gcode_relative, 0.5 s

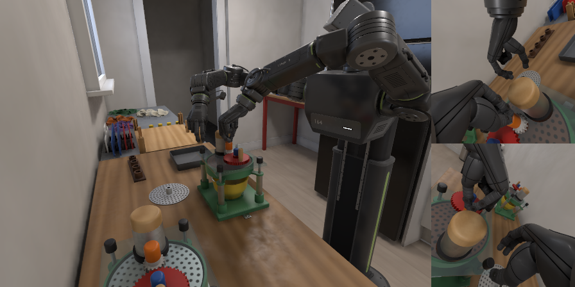R 549 -215 216, 0 -1 -100, 67 74 -1, 30, tips 12 18 104, 20 61 105, 5 61 105, -9 33 55, -18 33 50. L 500 -120 224, 0 -1 -100, -93 38 -1, 0, tips 13 -34 105, 20 -40 105, 5 -40 104, -9 -36 47, -18 -35 43. Base. Camera 917 503 480, -48 -81 -34, -85 52 -5

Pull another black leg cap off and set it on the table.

T1 G91 G1 X0.2 Y1.3 Z-3.1 A0.0 B0.0 C0.0 S30.6
